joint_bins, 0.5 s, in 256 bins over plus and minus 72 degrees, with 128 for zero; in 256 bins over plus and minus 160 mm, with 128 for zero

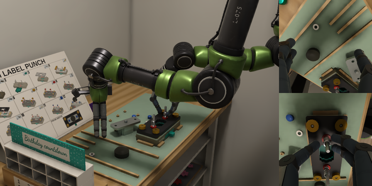R joints -31 -10 102 -20 -60 -148, 418 -56 85, -3 -3 -100, -100 -8 3, 21, tips 0 -20 146, 12 19 147, -12 19 147. L joints 6 3 94 33 -74 121, 525 208 111, 0 1 -100, 64 -77 -1, 118, tips 0 68 148, 12 -66 149, -12 -67 149. Torso joints 786. Base. Camera -110 1019 630, 48 -80 -37, -85 -52 2

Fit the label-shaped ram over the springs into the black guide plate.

128 128 132 129 124 127 44 128 128 128 128 128 128 128 128 128 128 128 128 128 128 128 222 128 119 128 128 136 128 128 137 128 128 128 128 128
